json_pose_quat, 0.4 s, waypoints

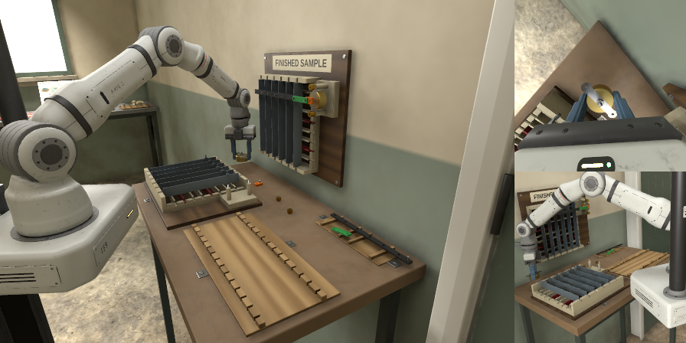R 449 561 54, 0 1 -100, 98 -21 0, 47. Base. Camera 493 -622 423, 1 94 -34, 100 -2 -3
{"arm": {"position": [0.449, 0.561, 0.054], "rotation": [0.003, -0.778, -0.628, -0.004], "gripper": 0.047}, "base": [0.000, 0.000, 0.000]}

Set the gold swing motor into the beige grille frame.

{"arm": {"position": [0.424, 0.520, 0.105], "rotation": [0.001, -0.820, -0.572, 0.001], "gripper": 0.037}}
